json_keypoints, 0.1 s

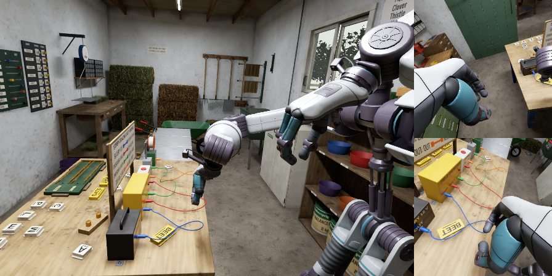R 676 -6 184, 22 19 -96, -4 -98 -21, 11, tips 24 36 133, 26 81 135, 9 54 93. L 475 290 489, 5 -18 -98, -96 -26 0, 23, tips 21 -36 153, 30 -80 155, 6 -80 154. Base. Camera 728 751 643, -11 -96 -26, -99 10 6
{"right": {"points": [649.9, -28.8, 299.0, 676.7, 9.5, 187.4, 675.3, -20.6, 181.0], "thumb": [24.4, 36.3, 132.7], "index": [26.2, 80.7, 134.9], "middle": [8.9, 54.5, 93.0]}, "left": {"points": [469.3, 311.9, 606.5, 454.0, 284.8, 488.6, 496.0, 296.2, 488.5], "thumb": [21.5, -36.1, 153.2], "index": [29.7, -79.9, 154.7], "middle": [6.0, -80.1, 154.2]}, "base": [0.0, 0.0, 0.000]}

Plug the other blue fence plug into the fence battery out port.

{"done": true}
